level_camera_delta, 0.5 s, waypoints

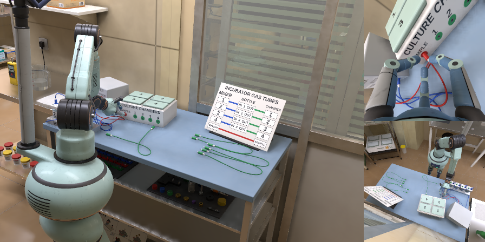R -298 824 1883, 43 53 73, -8 83 -55, 22, tips 0 -18 146, 17 10 146, -17 10 146. Base. Camera 897, 2 42 91, 100 -5 0

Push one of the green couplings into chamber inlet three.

R535468454488520519499t500500501i500499501m500499501
